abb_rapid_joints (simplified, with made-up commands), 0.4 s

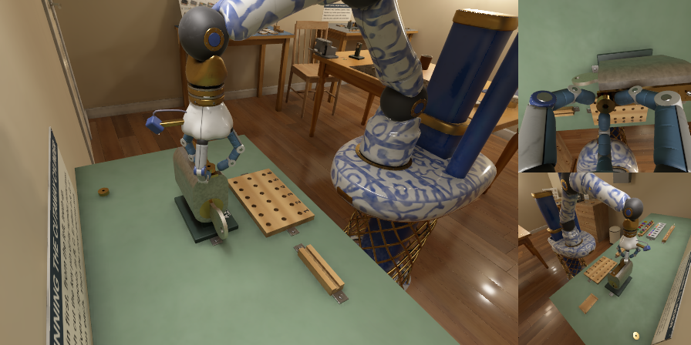R joints 7 35 10 77 -6 69 129, 595 -9 173, -1 0 -100, -59 -81 1, 31, tips 0 -23 132, 20 12 132, -20 11 132. Torso joints 495. Base. Camera 767 443 514, -44 -69 -58, -87 49 7
MoveAbsJ [7.2,35.3,9.8,76.7,-6.0,69.1,129.1], v10, fine, tool0;
g_MoveTo 30.6;
Set_thumb [0.0,-23.4,132.1];
Set_index [20.1,12.5,131.9];
Set_middle [-19.9,11.1,132.1];
Set_torso [494.6];
Set_base [0.0,0.0,0.0];

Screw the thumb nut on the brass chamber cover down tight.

MoveAbsJ [14.8,36.3,22.0,76.8,-13.7,69.7,78.0], v150, fine, tool0;
g_MoveTo 31.7;
Set_thumb [0.0,-23.9,132.8];
Set_index [21.2,12.3,132.5];
Set_middle [-20.4,11.5,132.6];
Set_torso [493.3];
